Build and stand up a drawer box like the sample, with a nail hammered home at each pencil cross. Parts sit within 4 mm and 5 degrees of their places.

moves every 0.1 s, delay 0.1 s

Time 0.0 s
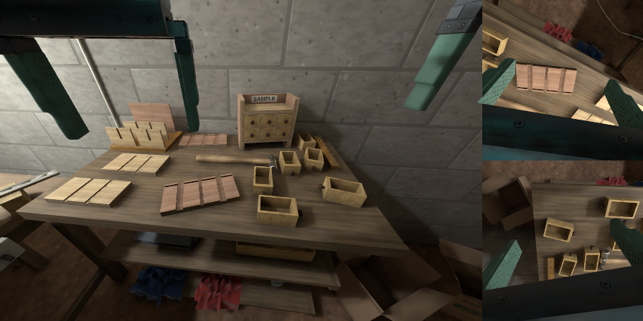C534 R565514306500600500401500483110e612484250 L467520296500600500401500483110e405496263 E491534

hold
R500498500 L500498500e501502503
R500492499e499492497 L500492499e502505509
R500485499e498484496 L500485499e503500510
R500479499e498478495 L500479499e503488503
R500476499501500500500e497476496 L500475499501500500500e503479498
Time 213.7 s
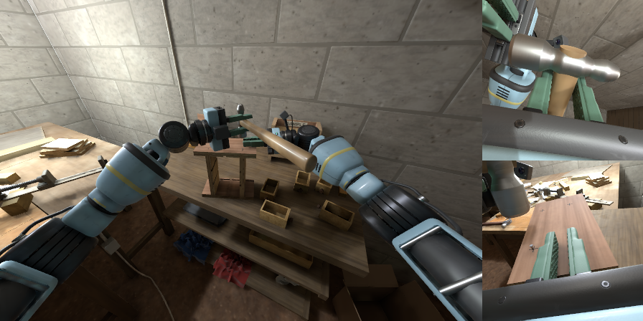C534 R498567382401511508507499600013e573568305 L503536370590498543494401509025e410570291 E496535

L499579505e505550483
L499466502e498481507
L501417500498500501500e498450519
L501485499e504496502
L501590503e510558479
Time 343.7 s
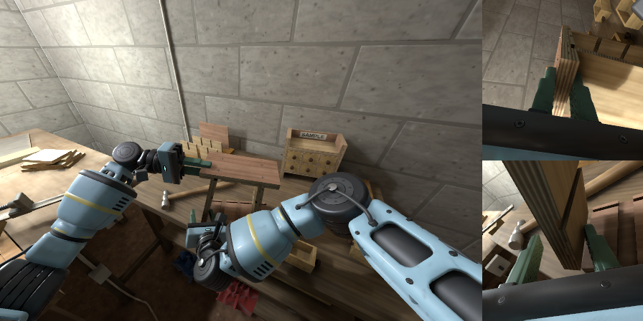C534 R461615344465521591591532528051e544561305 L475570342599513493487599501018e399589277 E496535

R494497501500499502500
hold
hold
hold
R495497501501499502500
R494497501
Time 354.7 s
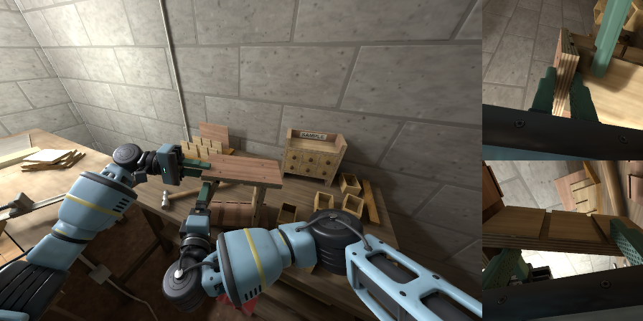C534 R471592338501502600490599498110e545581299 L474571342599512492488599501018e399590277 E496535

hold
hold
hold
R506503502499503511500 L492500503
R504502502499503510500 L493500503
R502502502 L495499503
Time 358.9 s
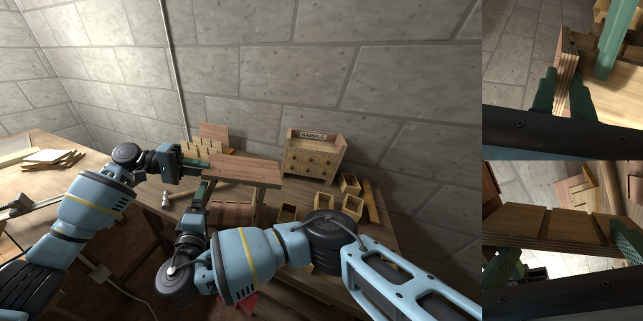C534 R469592339504504600494600497110e542580299 L474571342599513492487599501018e399589277 E496535

R505501500500500493500 L500500500500500501500
R505501500500500493500
R505501500499500493500 L500500500
R506501500499500494500
R506501500500500494500
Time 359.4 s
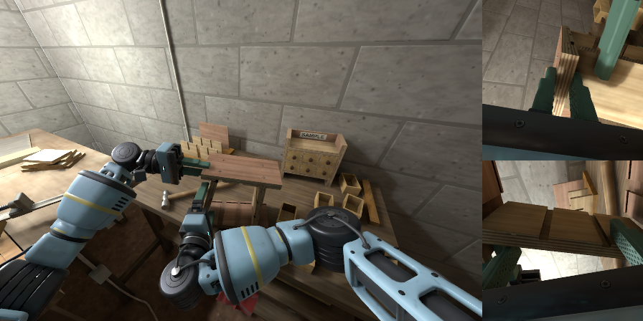C534 R472593339505504600508600495110e544578300 L474571342599513493487599501018e399589277 E496535

R505501499500500494500 L501499500500500501500
R502501499500500496500
hold
hold
hold
R499501500497497494500
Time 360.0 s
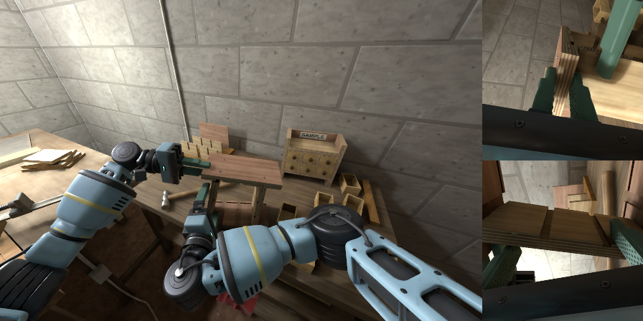C534 R474593339505504600514599496109e545578300 L474570342599514493486599501018e399588277 E496535

R499503501495495488500
R499503501494494485500
R498505501494495485500
R498505501495495485500e503488505
R498506501494494485500e503487505
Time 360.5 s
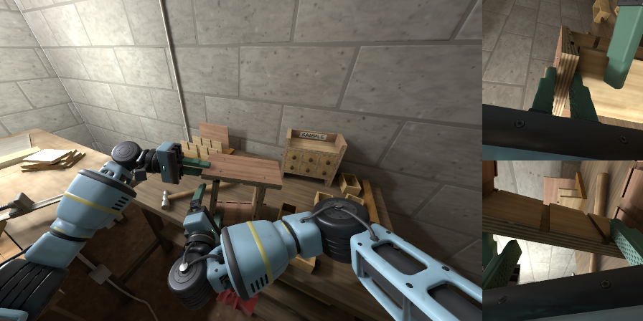C534 R473595339499512599537592489109e547573303 L474570342599514493486599501018e399588277 E496535

R499506501494494485500
R499507501494495485500
R499507501494495486500
R498507501495495487500
R499505501497497492500
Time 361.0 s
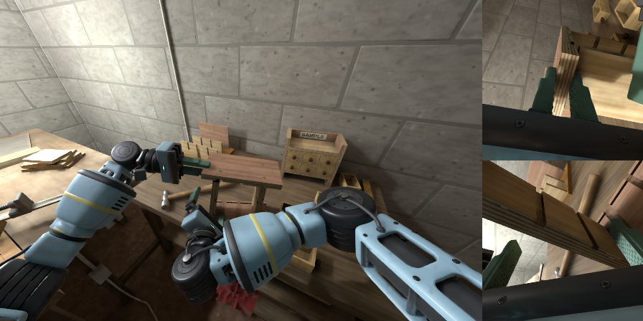C534 R472599339493525597564576485109e549568304 L474570342599514493486599501018e399588277 E496535

R500502500499499497500
R500500500
hold
R500500500499499499460
R499503501497497494460
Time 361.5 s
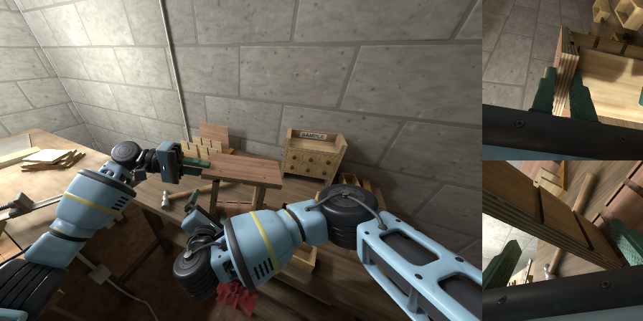C534 R472599339493526596566574485109e549567304 L474570342599514493486599501018e399588277 E496535

R499507501496496488460
R499509501495495486460
R498509501494494485468
R499510502494495485500
R498511502494495485500e495489501
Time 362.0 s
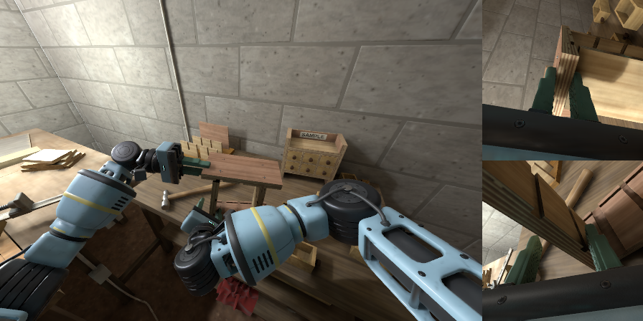C534 R471603340492536593582555486043e548563305 L474570342599514493486599501018e399588277 E496535

R498510502494494485500
R498510501494494485500
R499511501494495486500
R499510502495495487500
R499506501497497491500
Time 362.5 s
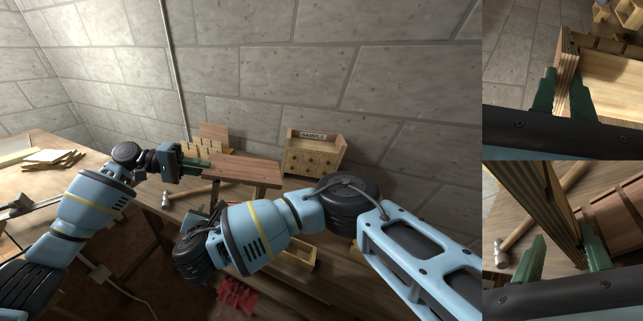C534 R470609341494548588595529490043e546559305 L474570342599514493486599501018e399588277 E496535

R500502500
hold
hold
R502501503502499499460
R503501505504499498460
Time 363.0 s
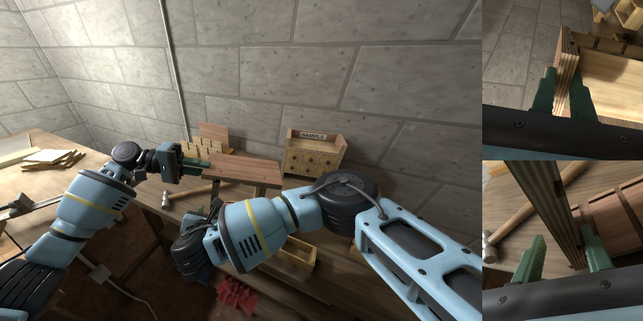C534 R470610341495549587597523492043e545559305 L474570342599514493486599501018e399588277 E496535

R502501504503499498460
R500500501501500499472
hold
L500500500
hold
hold
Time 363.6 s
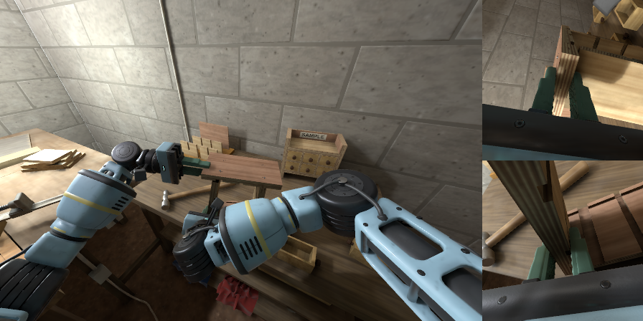C534 R471610342496546588597522493018e545559305 L474570342599514492486599501018e399588277 E496535

R494498501501500504500
R489497501501500508500
R487496501501500509500
R487495500501499510500
R487494500501499510500
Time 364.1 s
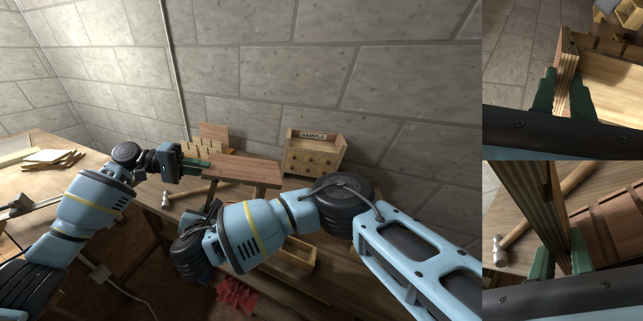C534 R466609343490545589594534494018e544561305 L474570342599514492486599501018e399588277 E496535

R488494501501500509500
R490495501501500508500
R493496500501500506500
hold
R499499500
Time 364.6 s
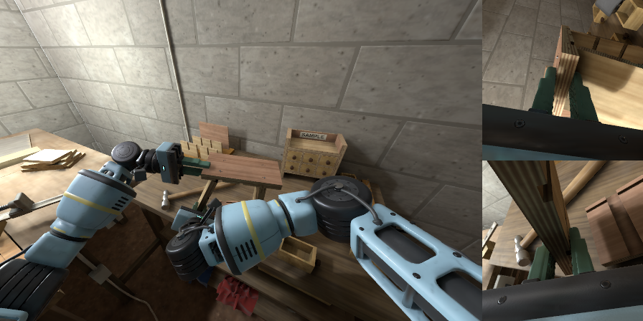C534 R462607343485543589589544494018e543562304 L474570342599514493486599501018e399588277 E496535

R500499500501500501500
hold
hold
R496497500501500505500
R491494501501500508500
R490493501501501510500
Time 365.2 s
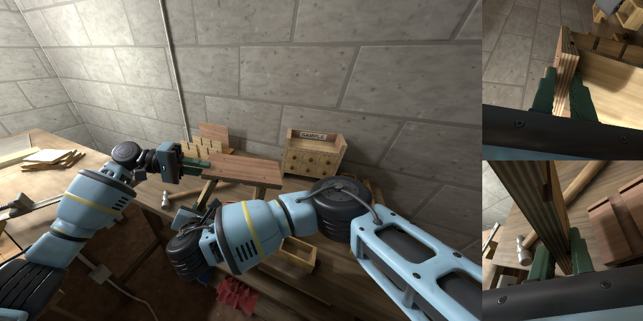C534 R460606343483541589588548495018e543563304 L474570342599514493486599501018e399588277 E496535

R490493500501500510500
R490493500501500510500
R490493500501500510500
R491494500501499509500
R493495499500499507500e499499500
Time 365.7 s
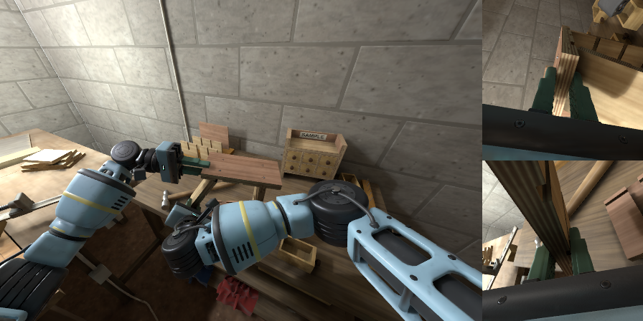C534 R456603344478538590580560495018e542565304 L474570342599514493486599501018e399588278 E496535

R495497499500499505500
R497498499
hold
hold
R495496500500500505500
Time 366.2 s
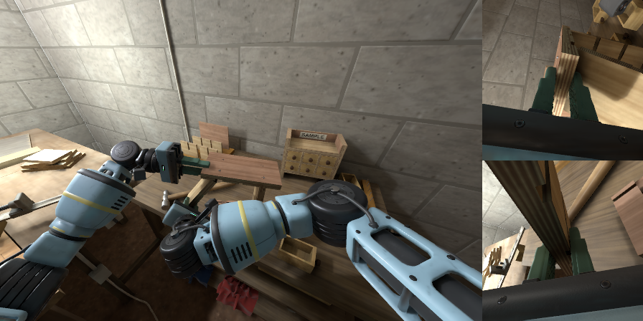C534 R454602344477537590578562495018e542564304 L474570342599514493486599501018e399588277 E496535

R491494500501500508500
R489493500501500509500
R489492500501499509500
R490492500501499509500
R490493500501500508500
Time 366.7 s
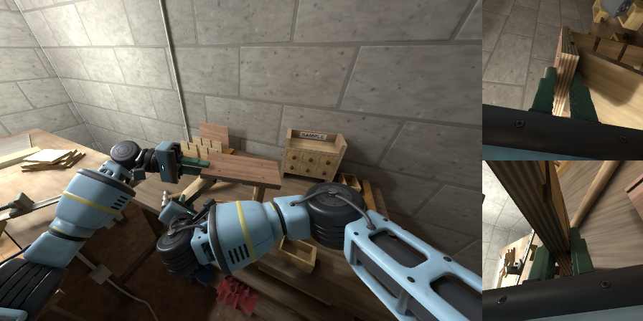C534 R450599344472532590569572495018e540566303 L474570342599514492486599501018e399588278 E496535

R492494500500500506500
R494496499500499505500
hold
hold
hold
R495498499500499503500
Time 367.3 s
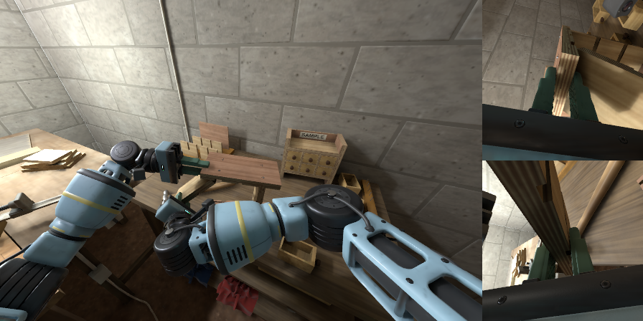C534 R448597344470530591565576496018e540566303 L474570342599514492486599501018e399588277 E496535

R493496499500500506500
R492495499500500507500
R492495499500499507500
R491494499500499507500
R491494500500500507500
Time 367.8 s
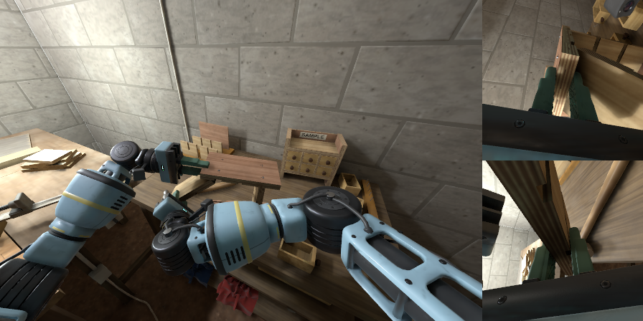C534 R446595344468527591558582496018e539567302 L473570343599514492486599501018e398588277 E496535

R492497500500500505500
R495499499
hold
hold
R494498499501498504500
R492495499501498507500
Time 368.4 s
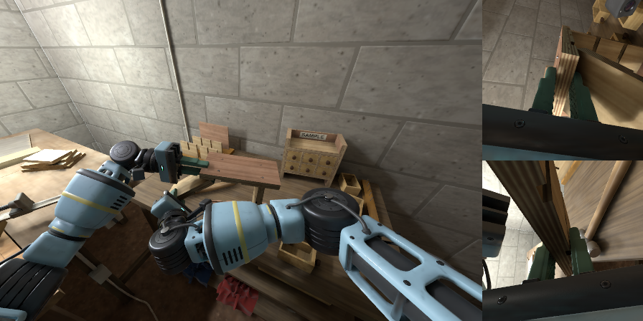C534 R445594345468526591555583495018e538568302 L473570343599514492486599501018e398588277 E496535

R492494499501498508500
R492495499501499507500
R492495499501499507500
R492495499501498506500
R494496499501498504500
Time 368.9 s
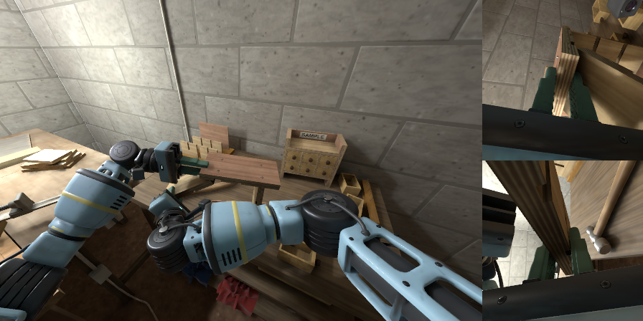C534 R442591345465523591546588496018e538569302 L473570343599514492486599501018e399588277 E496535

R499498500501500501500
hold
hold
R502503500501500497500 L500499500500500502500
R505507500501500495500e502496502 L501498500
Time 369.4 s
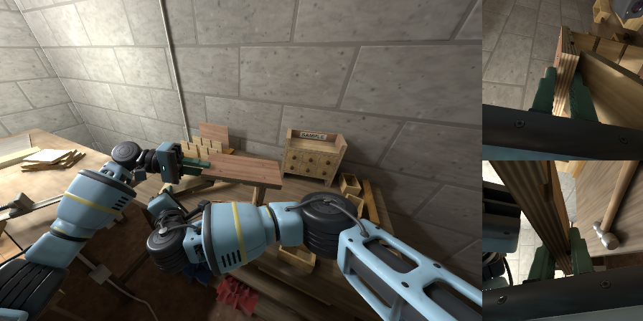C534 R442590344463521591543590497018e538570301 L474570342599514492486599501018e399588277 E496535

R507512500500500492500 L501498500501500503500
R508515500499500488500 L501497500501500503500
R510517499499500485500 L500497500501500503500
R513517499499500483500 L500497500500500503500
R515517499499500482500
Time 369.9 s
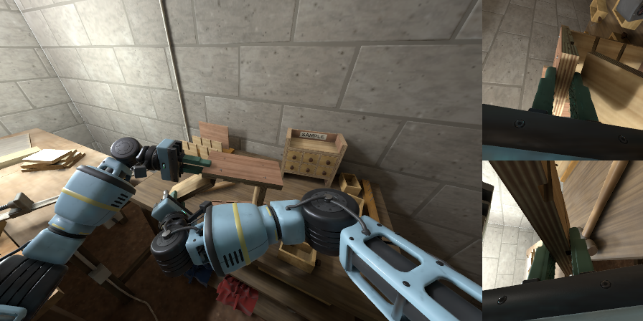C534 R446597344468528590560580497018e539567302 L475569342598518492482598501018e398586278 E496535

R517515499499500481500
R519514499499500481500
R520513499499500481500e502490503
R521511499499501482500e502489503 L500500500
R522509499499501482500
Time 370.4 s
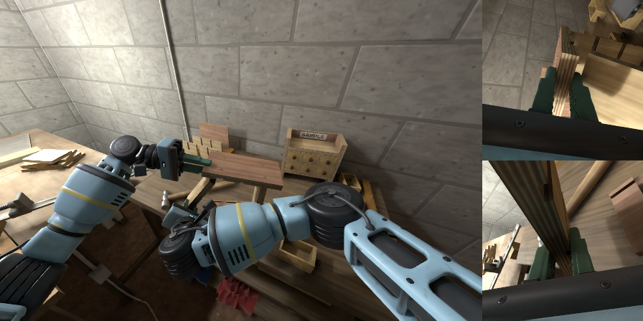C534 R456605343480539590584554495018e541563304 L475568342598518492482598501018e398586279 E496535

R522507499499500482500
R521505499499500484500
R513503499500500490500
R504500499500500496500
hold
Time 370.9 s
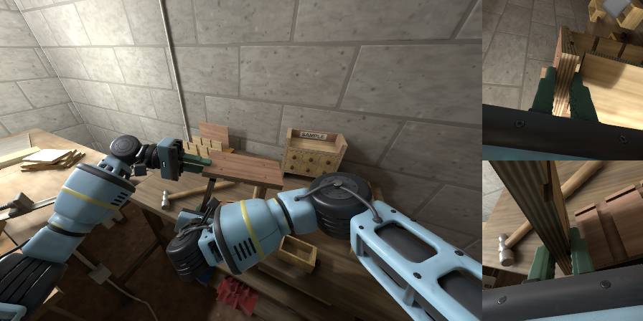C534 R465608343491544589595530495018e542560305 L475568342598519492481598501018e398586279 E496535

hold
R509502500500501493500
R519503500500501486500
R521503500500501484500
R519502500500500486500
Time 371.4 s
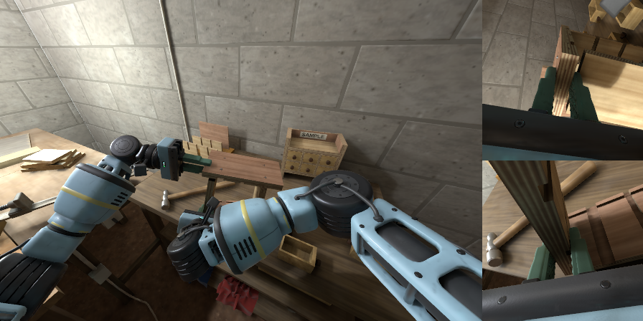C534 R470609343498545589598517494018e543558305 L475568342598519492481598501018e398586279 E496535

R516501499499500488500
R514501499499500490500
R509501499500500494500
R504500500
R501500500500500499500
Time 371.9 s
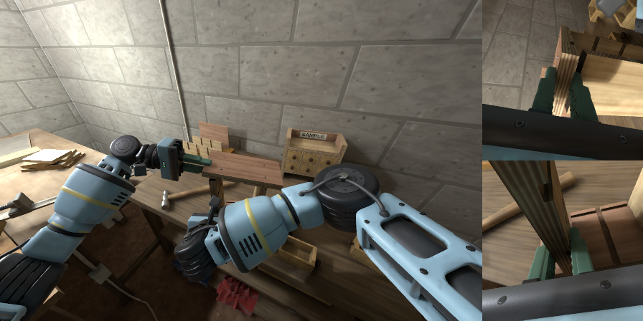C534 R477610343506546589600500494018e545556306 L475568342598519492481598501018e398586279 E496535

hold
hold
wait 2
R500499499501501500500
R500500499
R499501499
